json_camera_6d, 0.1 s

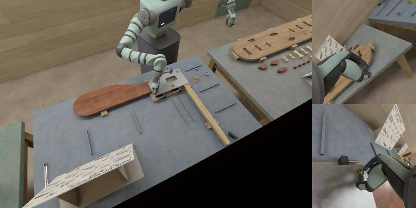R 2 -85 986, 3 52 85, -40 79 -47, 9, tips 14 24 91, 14 55 92, 6 36 62. L 589 -644 1185, 3 52 85, -46 -75 48, 12, tips 13 -27 104, 18 -52 105, 3 -52 105. Base. Camera 845, -3 -52 -85
{"right": {"position": [0.002, -0.085, 0.986], "rotation": [0.918, 0.325, -0.228, -0.396, 0.788, -0.472], "gripper": 0.009, "thumb": [0.014, 0.024, 0.091], "index": [0.014, 0.055, 0.092], "middle": [0.006, 0.036, 0.062]}, "left": {"position": [0.589, -0.644, 1.185], "rotation": [-0.890, 0.402, -0.218, -0.456, -0.752, 0.475], "gripper": 0.012, "thumb": [0.013, -0.027, 0.104], "index": [0.018, -0.052, 0.105], "middle": [0.003, -0.052, 0.105]}, "base": [0.000, 0.000, 0.000]}

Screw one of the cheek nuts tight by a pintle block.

{"right": {"position": [0.004, -0.083, 0.985], "rotation": [0.928, 0.304, -0.215, -0.371, 0.796, -0.477], "gripper": 0.006, "thumb": [0.015, 0.028, 0.091], "index": [0.015, 0.050, 0.092], "middle": [0.006, 0.036, 0.062]}, "left": {"position": [0.589, -0.644, 1.185], "rotation": [-0.889, 0.402, -0.217, -0.456, -0.753, 0.475], "gripper": 0.013, "thumb": [0.013, -0.026, 0.104], "index": [0.018, -0.052, 0.105], "middle": [0.003, -0.052, 0.105]}, "base": [0.000, 0.000, 0.000]}
